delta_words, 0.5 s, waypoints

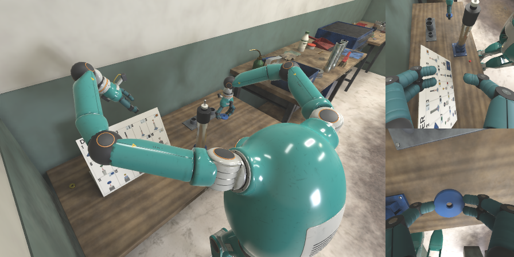R 233 784 1021, 0 100 -1, 82 1 57, 47, tips 0 -34 132, 12 30 131, -12 30 131. L -222 510 717, 54 77 34, 53 0 -85, 45, tips 0 32 130, 12 -30 131, -12 -30 131. Base. Camera 921, 3 66 75, 100 -5 0

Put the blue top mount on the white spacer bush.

R left 49 up 176 near 67 ccw 15 close 15t500508497i500492498m500495498 L right 0 open 1t500500501i500499500m500500500
